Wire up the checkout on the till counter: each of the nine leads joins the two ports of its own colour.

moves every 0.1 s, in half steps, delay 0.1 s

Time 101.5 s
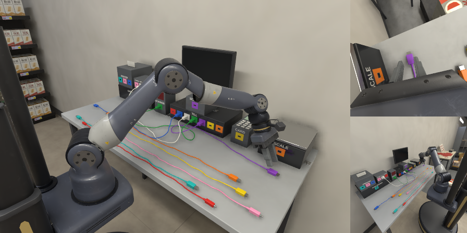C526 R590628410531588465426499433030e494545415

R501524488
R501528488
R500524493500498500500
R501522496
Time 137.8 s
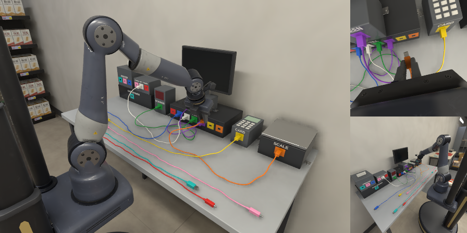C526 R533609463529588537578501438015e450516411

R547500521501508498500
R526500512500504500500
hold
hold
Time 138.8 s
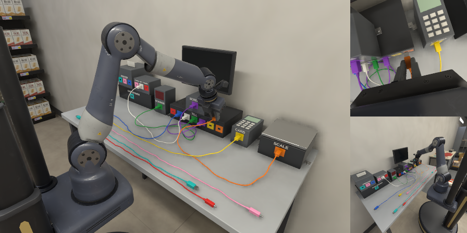C526 R545609468532588535573501432015e458519415

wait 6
R498520499498500499500
R500542497
R501560498
R501568498
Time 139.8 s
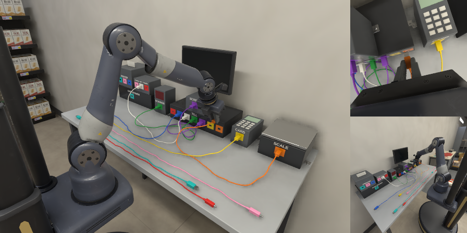C526 R545615468532588534573500432015e461521417

R500558500
R502538501
R507520508
R512506511
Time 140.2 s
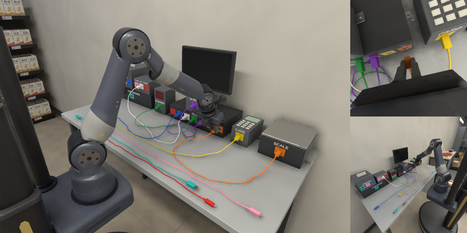C526 R545626468532588534573500432015e465524419

R512500511
R508498509
R510498510
R512500514
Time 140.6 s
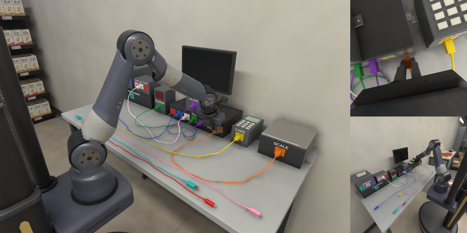C526 R548627471532588534573500432015e468525421

R515500517
R517500518
R521500521
R523500525
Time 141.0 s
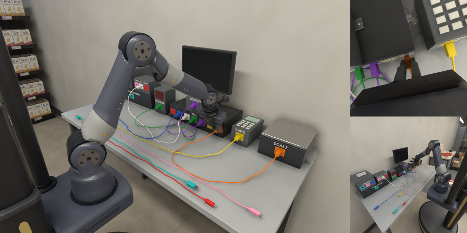C526 R549627472531589533574500432015e469527422

hold
hold
R515500517
R510500510
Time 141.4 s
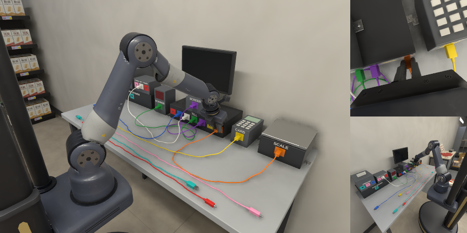C526 R550627473530589533573500432015e470527423

R503500502
R497500498
R497500498
hold
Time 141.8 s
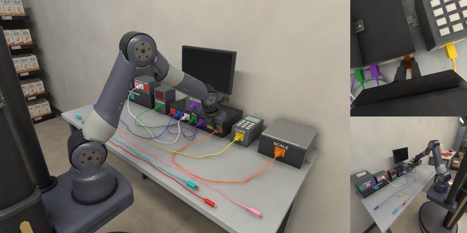C526 R550627473532588534573500432015e469526422

R497498498500500500500
hold
R497498498500500500510
R498498499500500500506
R500498500500500500509
hold
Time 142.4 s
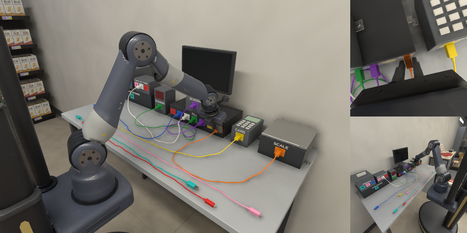C526 R550627472532588534573500432021e469526422

hold
hold
hold
R496492495
R490482490
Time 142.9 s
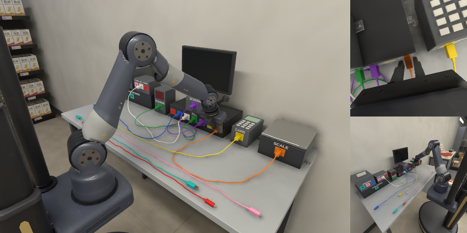C526 R549626472532588534573500432026e469526422

R474462475500498500500
R455444463500496500500
R432448453500490500500
R413462449500484500500
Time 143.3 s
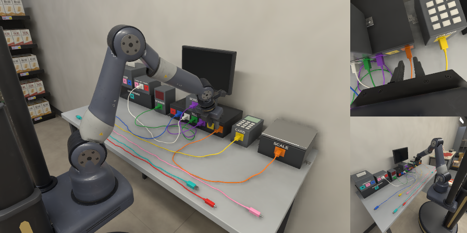C526 R542618467532588535575499434026e462521417

R401478452500480500500
R395486460500476500500
R389492478499470502500
R387496499499468502500
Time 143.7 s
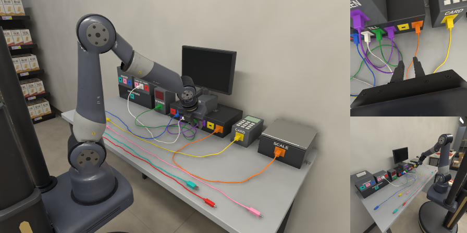C526 R520613457526588540585499447026e444514408

R389500523499466502500
R391502540499464502500
R398504551502464501500
R399504556502464501500
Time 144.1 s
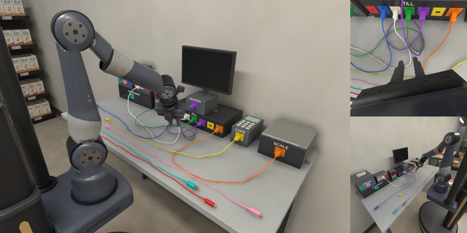C526 R493614465513588545597499474026e429512402

R402504559499464502500
R401502560499464502500
R398504561502464501500
R402504559502466501500
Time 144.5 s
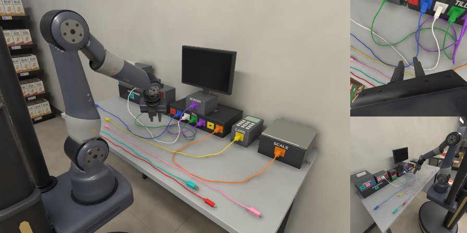C526 R474614477502589546600499497026e426512401

R404502560502464501500
R403502562502464501500
R401504560500464503500
R401504560499464502500
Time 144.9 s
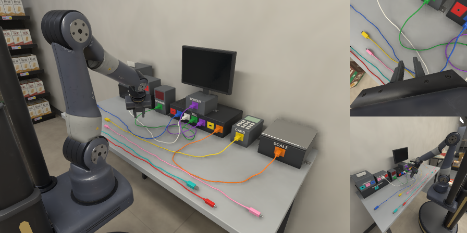C526 R450615491488589545596499527026e427512405

R401504560500466500500
R402504559502466501500
R404504560500464503500
R405510561500466503500
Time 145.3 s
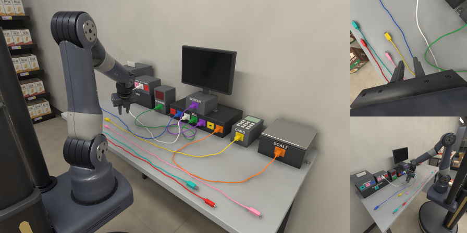C526 R429616504477589540586499551026e428513416

R408522561502466501500
R415534558502468501500
R433542552502474501500
R450542542502478501500
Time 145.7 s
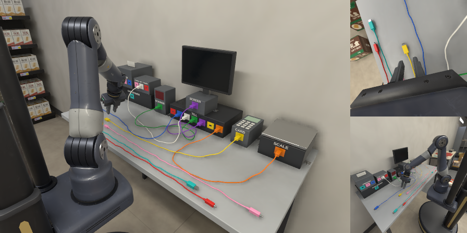C526 R411623517468589533572499570026e426518432

R471532528502486501500
R486518515500494500500
R495506504500498500500
hold
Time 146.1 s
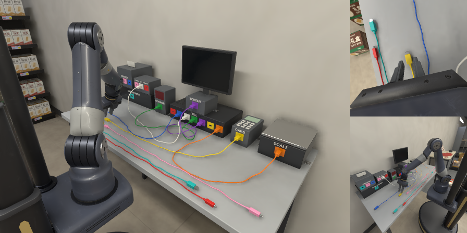C526 R406628521466589531567499574026e425520439

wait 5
R504498498
hold
hold
hold
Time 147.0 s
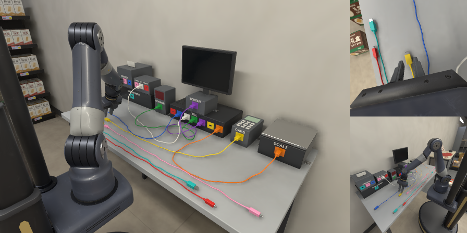C526 R407628521466589531567499574026e425520439

R496512502500500503500
R492524504
R492526504
R496524502
R497520500
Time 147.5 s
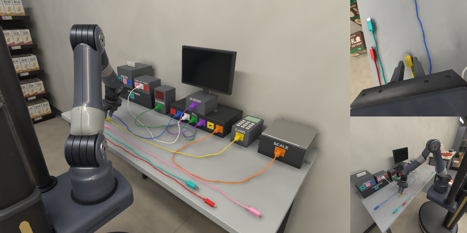C526 R405633522465588531567500574026e425523443

R498518499
R501510498
R501502498500502500500
hold
